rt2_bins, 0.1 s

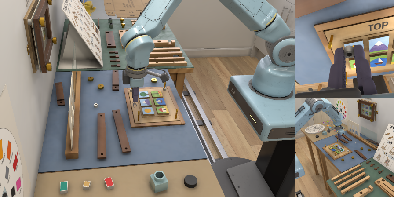R 599 73 87, 0 0 -100, 1 -100 0, 12. Base. Camera 715 882 640, -16 -81 -56, -99 15 6

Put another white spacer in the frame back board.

0 126 133 123 128 128 128 224 128 128 128
